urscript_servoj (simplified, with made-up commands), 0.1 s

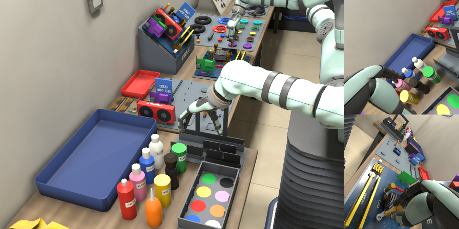R joints 56 90 -41 73 156 -91 -45, 523 -463 103, 0 0 -100, 41 91 0, 9, tips 13 26 104, 20 46 105, 6 50 106. L joints 70 128 -46 123 -90 66 -173, 425 406 234, -6 0 -100, -100 -1 6, 81, tips 13 10 103, 18 -89 104, 3 -90 105. Torso joints 158. Base. Camera 216 1151 841, 30 -76 -58, -94 -34 -4
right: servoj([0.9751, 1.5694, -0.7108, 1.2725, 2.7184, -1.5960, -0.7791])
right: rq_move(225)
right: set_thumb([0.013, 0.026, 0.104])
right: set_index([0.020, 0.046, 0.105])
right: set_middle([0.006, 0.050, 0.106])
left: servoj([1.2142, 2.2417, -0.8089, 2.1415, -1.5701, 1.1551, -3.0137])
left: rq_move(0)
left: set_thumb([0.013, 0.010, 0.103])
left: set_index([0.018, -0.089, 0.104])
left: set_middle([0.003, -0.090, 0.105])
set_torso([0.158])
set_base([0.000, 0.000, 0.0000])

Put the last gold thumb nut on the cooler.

right: servoj([0.9515, 1.5548, -0.7404, 1.2744, 2.6984, -1.5368, -0.8317])
right: rq_move(255)
right: set_thumb([0.012, 0.038, 0.101])
right: set_index([0.019, 0.044, 0.104])
right: set_middle([0.005, 0.041, 0.101])
left: servoj([1.2129, 2.2412, -0.8110, 2.1431, -1.5718, 1.1524, -3.0115])
set_torso([0.159])
set_base([0.000, 0.000, 0.0002])
